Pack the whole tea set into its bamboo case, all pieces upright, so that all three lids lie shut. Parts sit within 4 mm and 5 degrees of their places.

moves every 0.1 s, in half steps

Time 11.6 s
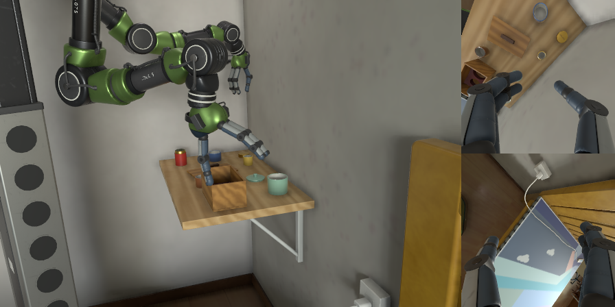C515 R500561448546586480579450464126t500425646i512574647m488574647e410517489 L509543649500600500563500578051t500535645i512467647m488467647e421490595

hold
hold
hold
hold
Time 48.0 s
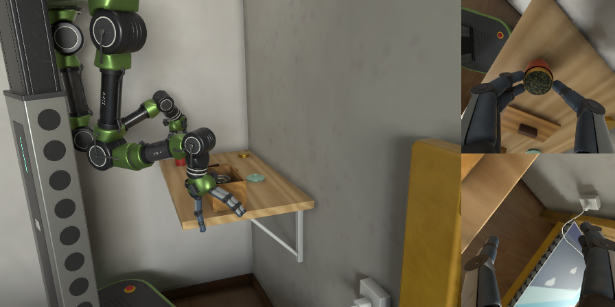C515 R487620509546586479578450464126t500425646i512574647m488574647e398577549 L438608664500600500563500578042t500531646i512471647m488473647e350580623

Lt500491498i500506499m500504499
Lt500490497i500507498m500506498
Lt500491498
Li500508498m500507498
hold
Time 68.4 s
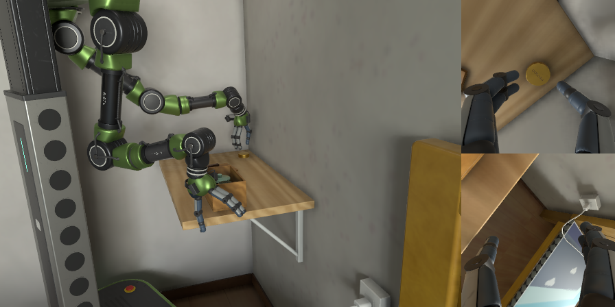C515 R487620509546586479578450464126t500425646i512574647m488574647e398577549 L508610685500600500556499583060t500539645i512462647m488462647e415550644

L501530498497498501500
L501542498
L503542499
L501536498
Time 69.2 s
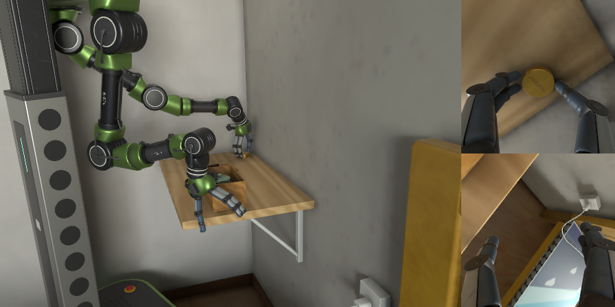C515 R487620509546586479578450464126t500425646i512574647m488574647e398577549 L509621685500600499555501583053t500535645i512466647m488466647e418546645

Lt500495500i500506500m500505500
Lt500495500m500505500
L497500501t500501500i500501500m500505500
Lt500497499i500503499m500502499
Lt500494499i500505499m500504499
Lt500489498i500507499m500505499
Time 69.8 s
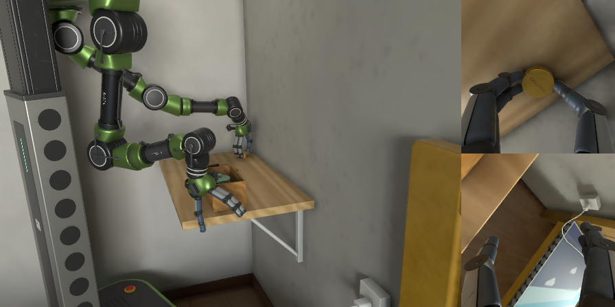C515 R487620509546586479578450464126t500425646i512574647m488574647e398577549 L509621685500600499555501583045t500532645i512469647m488470646e418546645

Li500507499
Lm500506499
L496494498i500508498m500507499
L496480498
L496462494
L495446475
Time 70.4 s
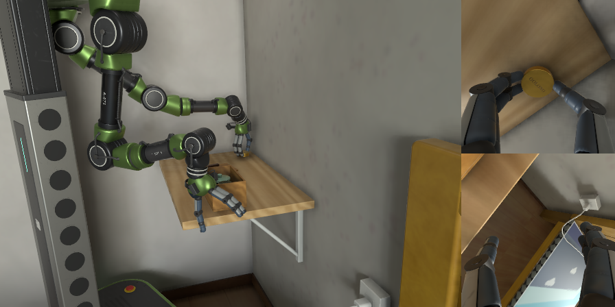C515 R487620509546586479578450464126t500425646i512574647m488574647e398577549 L508619685500600499555501583045t500531645i512469647m488470647e418547644

L493440447500502500500
L490450414
L488460391502502501500
L485472376502502501500
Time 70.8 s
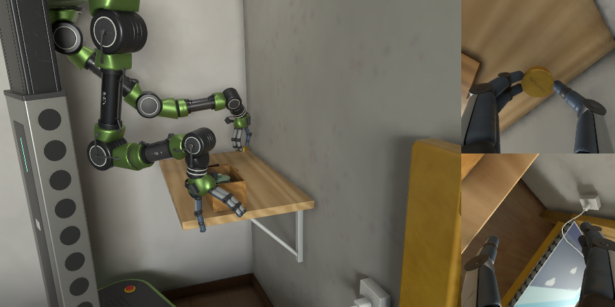C515 R487620509546586479578450464126t500425646i512574647m488574647e398577549 L507610672500600500556500583045t500531645i512469647m488470647e413554638

L485476371500502500500
L486478369
L485478371499502502500
L485476371499504502500
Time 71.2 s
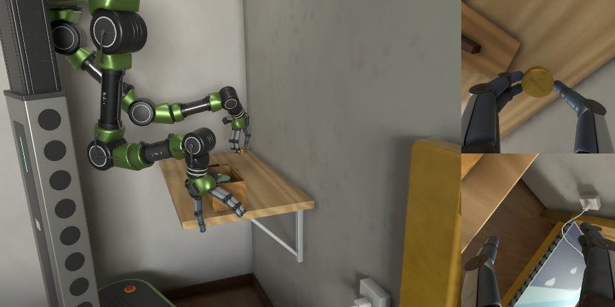C515 R487620508546586479578450464126t500425646i512574647m488574647e398577549 L505606650500600500557500582045t500531645i512469647m488470647e409558628

L485478371
L486476369
L486476369500502500500
L485476371
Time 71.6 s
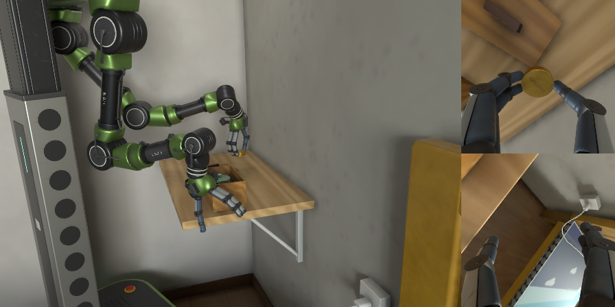C515 R487620508546586479578450464126t500425646i512574647m488574647e398577549 L503602627500600500558500581045t500531645i512469647m488470647e408560618

L485476371500502500500
L485478371
L485476371498504499500
L485476371
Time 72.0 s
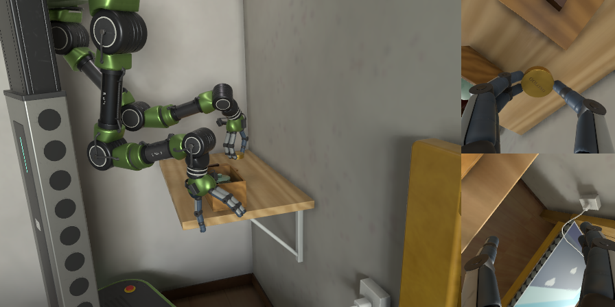C515 R487620508546586479578450464126t500425646i512574647m488574647e398577549 L501598605500600501559499580045t500531645i512469647m488470647e408559609

L488476370
L486476369500502500500
L486476369
L485476371500504500500
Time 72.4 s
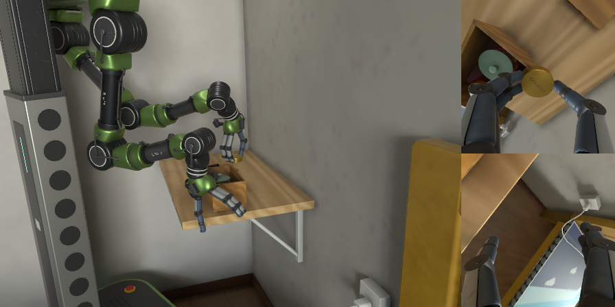C515 R487620508546586479578450464126t500425646i512574647m488574647e398577549 L499595582501600500561499580045t500531645i512469647m488470647e409555599

L485476371
L485478371
L487480372499502502500
L487492381
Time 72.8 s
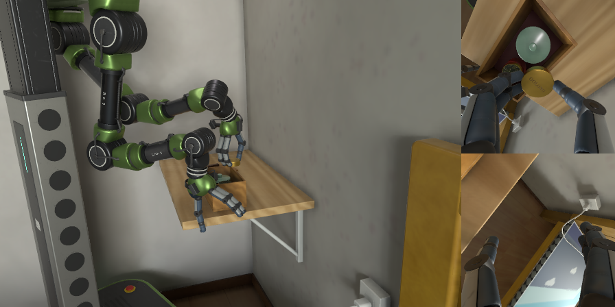C515 R487620508546586479578450464126t500425646i512574647m488574647e398577549 L497591560500600501562499579045t500531645i512469647m488470647e412547587

L487506394
L488522427498502499500
L492530458
L497524485
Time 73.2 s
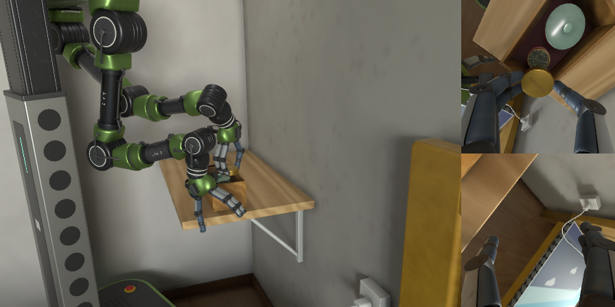C515 R487620508546586479578450464126t500425646i512574647m488574647e398577549 L496594545500600501563500578045t500531645i512469647m488470647e413540579

hold
L498502499
hold
hold
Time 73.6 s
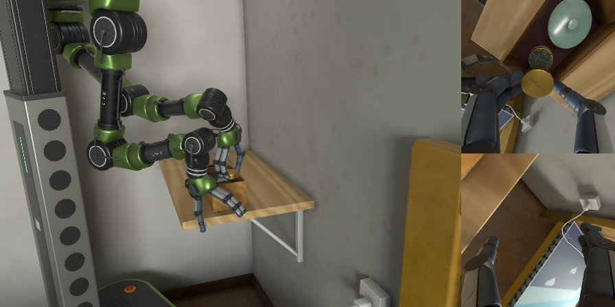C515 R487620509546586479578450464126t500425646i512574647m488574647e398577549 L496596544500600500563500578045t500531645i512469647m488470647e413540579

L488502510
L479506519
L470514527
L470518527
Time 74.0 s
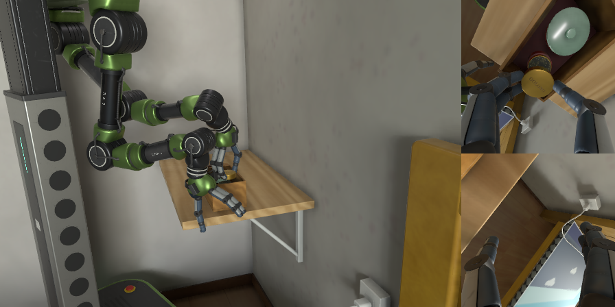C515 R487620508546586479578450464126t500425646i512574647m488574647e398577549 L493597547500600500563500578045t500531645i512469647m488470647e411545581

L478528520
L487534512
L493534505
L496530503t500493499i500506499m500505499
